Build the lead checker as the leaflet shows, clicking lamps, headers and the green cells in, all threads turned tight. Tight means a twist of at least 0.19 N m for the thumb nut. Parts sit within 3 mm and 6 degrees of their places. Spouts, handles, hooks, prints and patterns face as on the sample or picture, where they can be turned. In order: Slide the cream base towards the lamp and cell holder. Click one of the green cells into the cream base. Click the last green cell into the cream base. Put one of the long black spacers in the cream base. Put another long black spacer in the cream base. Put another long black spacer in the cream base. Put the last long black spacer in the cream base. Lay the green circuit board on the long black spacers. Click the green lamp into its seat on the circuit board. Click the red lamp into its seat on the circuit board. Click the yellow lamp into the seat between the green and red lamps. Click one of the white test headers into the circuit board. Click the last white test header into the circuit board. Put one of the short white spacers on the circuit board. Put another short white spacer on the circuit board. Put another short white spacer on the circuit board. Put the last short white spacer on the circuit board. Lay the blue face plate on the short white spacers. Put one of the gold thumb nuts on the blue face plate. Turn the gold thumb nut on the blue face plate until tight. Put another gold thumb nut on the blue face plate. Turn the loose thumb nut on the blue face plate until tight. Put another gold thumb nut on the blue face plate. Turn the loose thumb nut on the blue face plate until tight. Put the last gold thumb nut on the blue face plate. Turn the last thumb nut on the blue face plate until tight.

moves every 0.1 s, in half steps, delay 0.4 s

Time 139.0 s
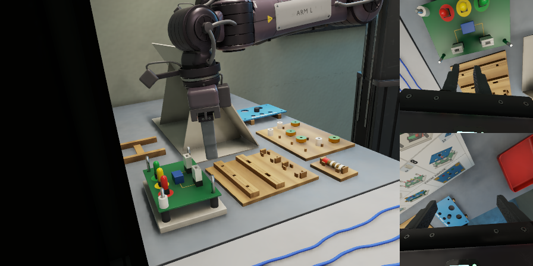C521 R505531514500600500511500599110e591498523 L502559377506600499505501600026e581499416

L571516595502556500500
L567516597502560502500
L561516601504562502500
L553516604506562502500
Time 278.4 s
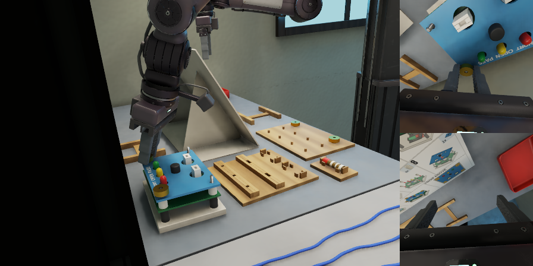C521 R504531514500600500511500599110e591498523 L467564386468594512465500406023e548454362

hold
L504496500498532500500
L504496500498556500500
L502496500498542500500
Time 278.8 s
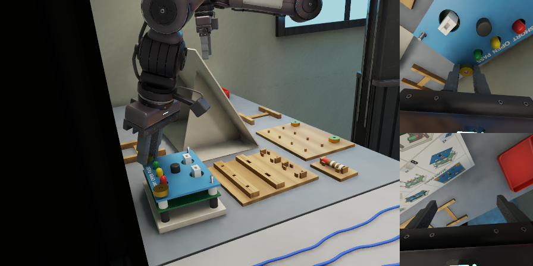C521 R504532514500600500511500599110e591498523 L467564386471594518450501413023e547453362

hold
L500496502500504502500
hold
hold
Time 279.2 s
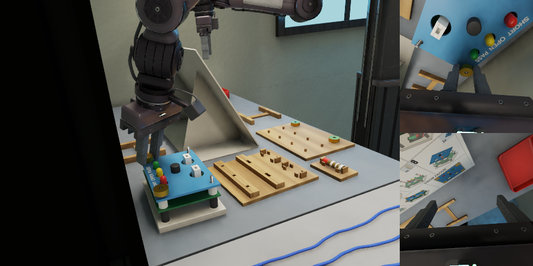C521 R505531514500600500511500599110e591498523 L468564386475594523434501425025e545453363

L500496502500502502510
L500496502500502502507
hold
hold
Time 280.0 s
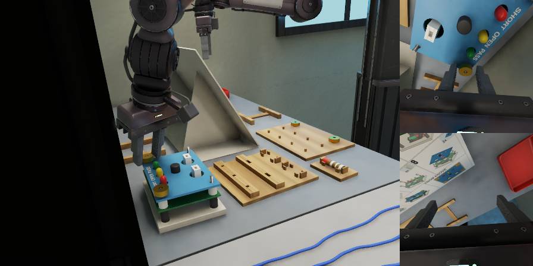C521 R504531514500600500511500599110e591498523 L467564386476594525428500430035e544453364

L573484513494502496500
L603494518493486491500
L621502521493468491500
L629508523493454489500
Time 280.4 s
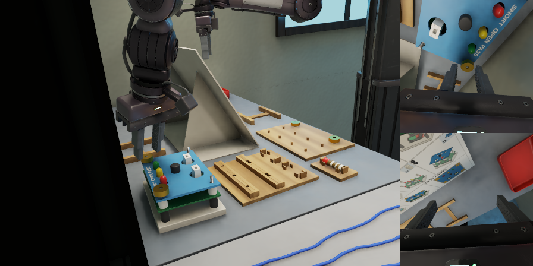C521 R504532514500600500511500599110e591498523 L470560387478595524426500433032e547449360

L630512526493446487500
L626516531493442487500
L626516537495440488500
L625516541497440486500
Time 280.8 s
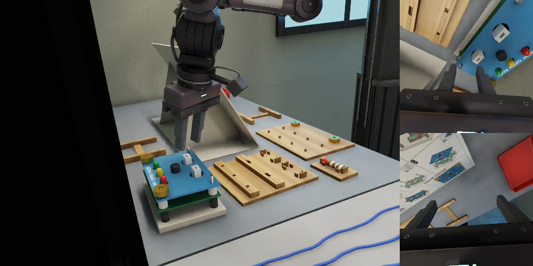C521 R505531514500600500511500599110e591498523 L492560390480597516438500422036e556445354

L623516545497442486500
L623516551499448488500
L620514555501454490500
L620512557501464490500e501524508
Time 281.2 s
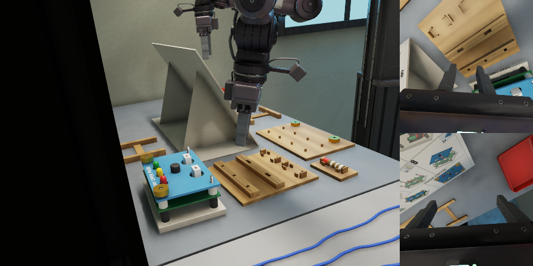C521 R504531514500600500511500599110e591498523 L523564397487599502484500401036e565442350

L620510559501474490500
L616506557503486492500
L613504550502496494500
L589502539500504498500
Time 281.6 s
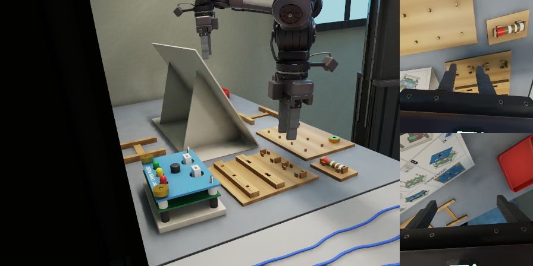C521 R504531514500600500511500599110e591498523 L547567407494600499516500401036e567446351

L561500522500508498500
L529500512
L510500503500502500500
hold
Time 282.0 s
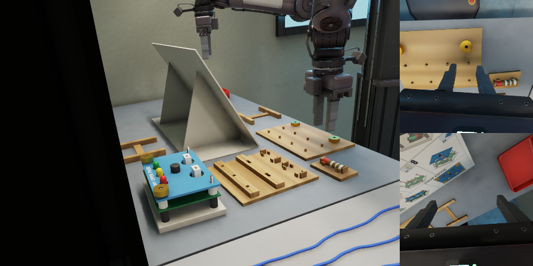C521 R504531514500600500511500599110e591498523 L571568418500600500524500403036e569452352

hold
L502498502
hold
L502510502
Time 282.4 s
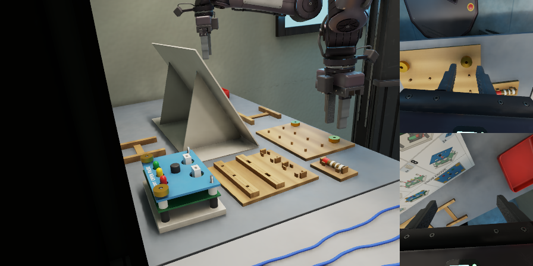C521 R504531514500600500511500599110e591498523 L577568420500600500521500402036e570454353

L500532502
L502544502500502500497
L502546502
L502534502
hold
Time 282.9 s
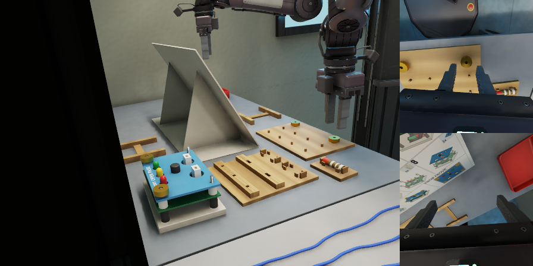C521 R505531514500600500511500599110e591498523 L577569420500600500521500402036e570455353

L502502500
L502500502500500500467
L502498502
hold
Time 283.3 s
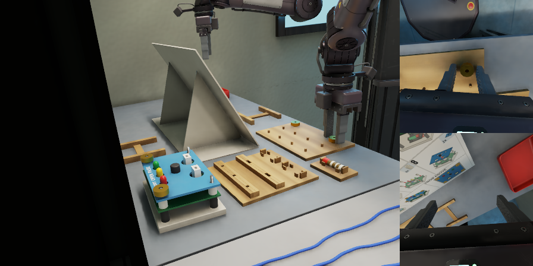C521 R504531514500600500511500599110e591498523 L577578420500600500520500402036e569461357

hold
hold
hold
hold
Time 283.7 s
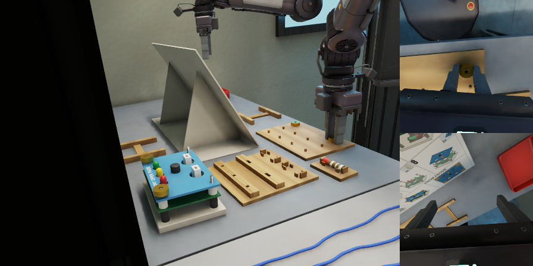C521 R504531514500600500511500599110e591498523 L577579420500600500520500402024e569461357

hold
L502500500
hold
L502500500
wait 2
L502476502
L502454502500498500500
L500450500500490500500
L492458497500476498500
L468474494502450496500
L443490486502426496500
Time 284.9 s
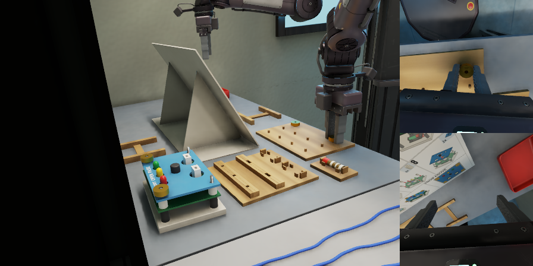C521 R504531514500600500511500599110e591498523 L577577420500600500520500402024e569460356

L429496479502414496500
L422496474500408498500
L420492468500406500500e488484497
L420488466500404500500
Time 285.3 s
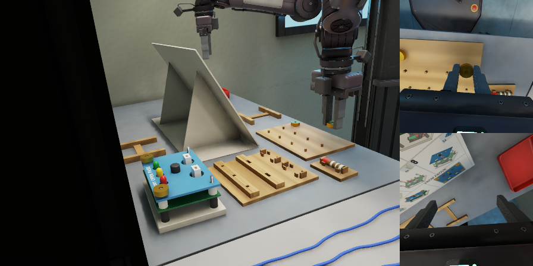C521 R505531514500600500511500599110e591498523 L573568419502600501541500409024e570453353

L423484462500404500500
L425482456498406500500
L427480453498406500500
L427480451498406500500
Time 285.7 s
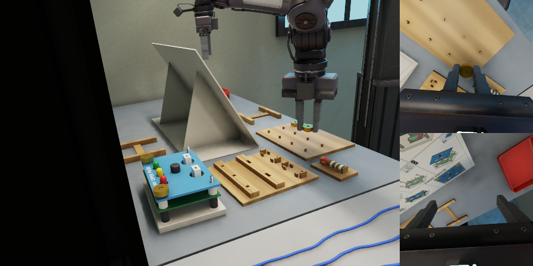C521 R504531514500600500511500599110e591498523 L556567414502600504589500455024e569450352

L430480449498406500500
L434480445498406500500
L438482441498406500500
L440486437498406500500
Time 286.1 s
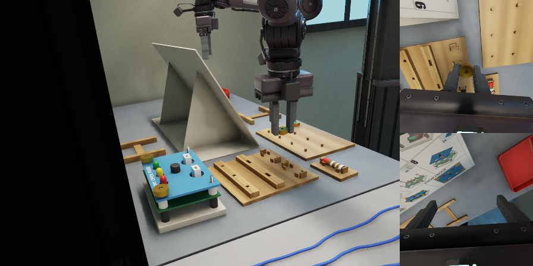C521 R504531514500600500511500599110e591498523 L539564404500600503597500525024e568446350

L443488436498406498500
L445492436500406498500
L447496434500406500500
L449500432500406500500e483514509
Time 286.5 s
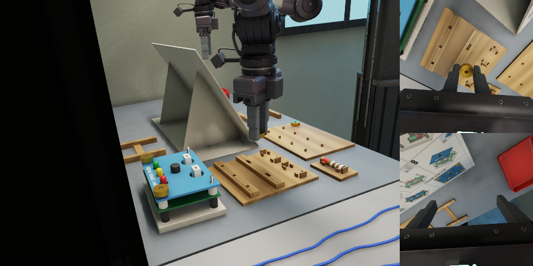C521 R504531514500600500511500599110e591498523 L523560392498600501556500583024e567443350

L453504432500408498500e479518513
L456506437500414500500
L470506450498434500500
L480504466498456500500
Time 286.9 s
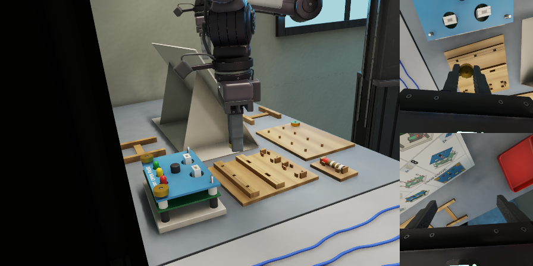C521 R504531514500600500511500599110e591498523 L510558377499600500487500599024e565445351

L493500485500478500500
hold
hold
hold
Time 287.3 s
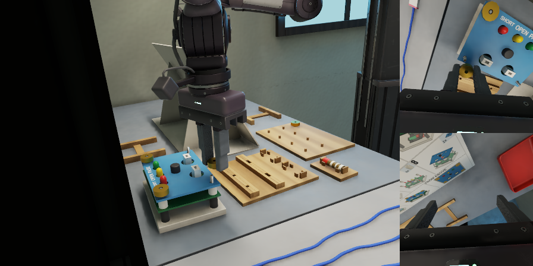C521 R504531514500600500511500599110e591498523 L500560363500600500432500573024e562449353

L502500504
L502504504498500502500
L502506504
L502510502
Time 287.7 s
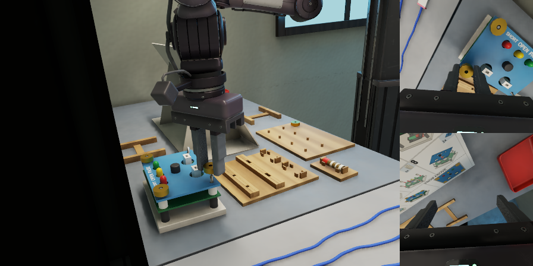C521 R505531514500600500511500599110e591498523 L499560361500600500425500566024e561450354

L502514502
L504514502
L502508500
L502502502
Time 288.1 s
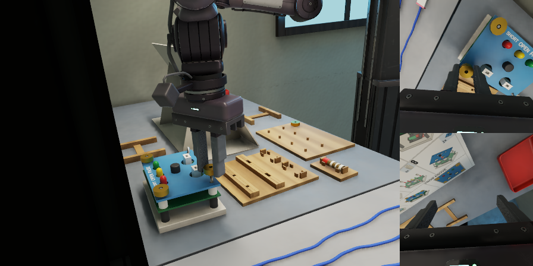C521 R504531514500600500511500599110e591498523 L499562361500600500425500566024e561451354

hold
hold
L502502502500546500500
L502502502500594498500
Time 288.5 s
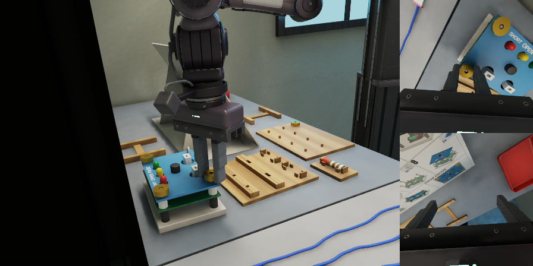C521 R505531514500600500511500599110e591498523 L499564361500600500425500566024e560452355

L502502502500610498500
L502502502500612500500
L502502502500612500500
L502502502500612500500
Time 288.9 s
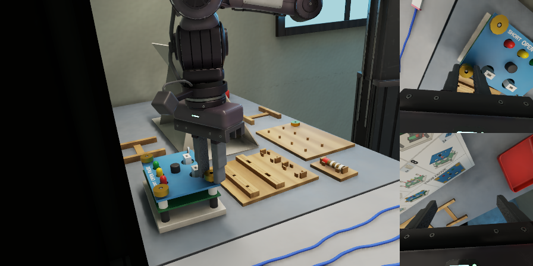C521 R505531514500600500511500599110e591498523 L499564361499600500435500576024e560452355

L502502502500612500500
L502502502500612500500
L502502502500612500500e486490501
L502502502500614500500
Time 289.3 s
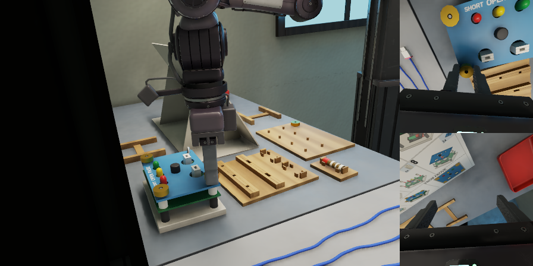C521 R505531514500600500511500599110e591498523 L499564361500600500512500599024e559450355

L502502502500612500500
L502502502500612500500
L502502502500612500500
L502502502498612500500
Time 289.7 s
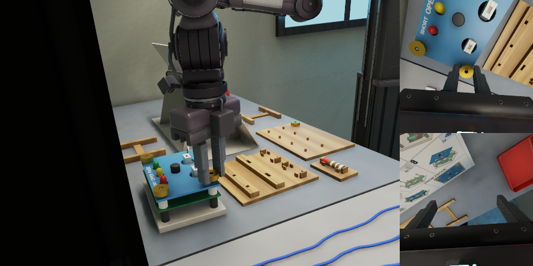C521 R505531514500600500511500599110e591498523 L499564361500600500582500557024e557448355

L502502502498612500500
L502502502500614498500
L504502502500614498500
L504502502500612500500
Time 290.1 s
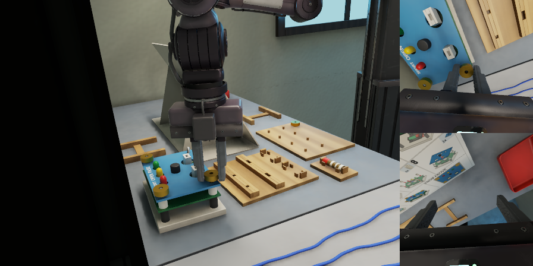C521 R504531514500600500511500599110e591498523 L499564361500600500597500476024e556446354

L504502502500612500500e486490503
L504500502500612500500
L504500502500612500500
L504500502500612500500
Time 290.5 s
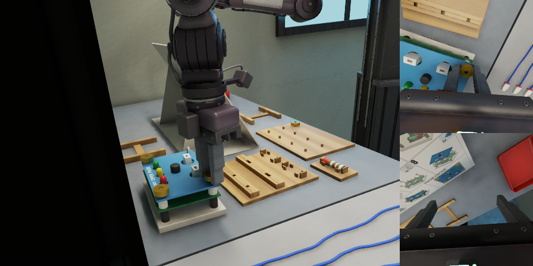C521 R504531514500600500511500599110e591498523 L499564361500600500546500411024e554445355

L504500502500612498500
L504500502500612498510
L502500502500612500503
L502500502500604500507
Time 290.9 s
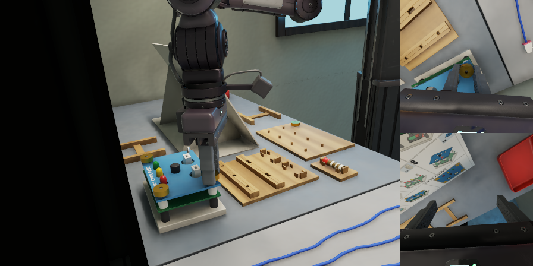C521 R504531514500600500511500599110e591498523 L499564361500600500465500406024e553442355

L502500502500564500500
L502498500500514500500
L504498500500454500500
L504498502500406500500
